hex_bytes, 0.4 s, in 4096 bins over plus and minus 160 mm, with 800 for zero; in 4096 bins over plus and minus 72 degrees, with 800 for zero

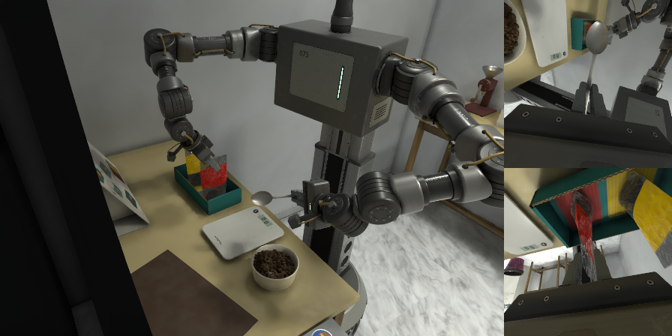R -113 665 1052, 46 84 29, -53 0 85, 22. L 131 570 761, -38 40 84, -10 -91 39, 9. Base. Camera 808, 1 54 84, 100 -3 0

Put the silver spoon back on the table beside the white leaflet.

7E67FD7CF800800800BAF800800800800800800FFC800800800
